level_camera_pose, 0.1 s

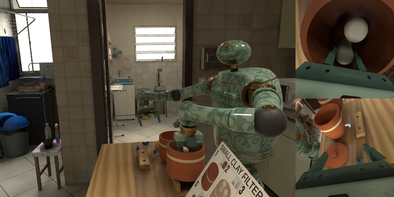R 8 379 1242, 25 66 -71, -97 14 -21, 110. L 158 411 795, -1 100 -1, 98 1 21, 47. Base. Camera 540, 0 18 98, 100 2 0
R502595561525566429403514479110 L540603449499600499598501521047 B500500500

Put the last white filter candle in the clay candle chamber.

L540603449499600499598501521060
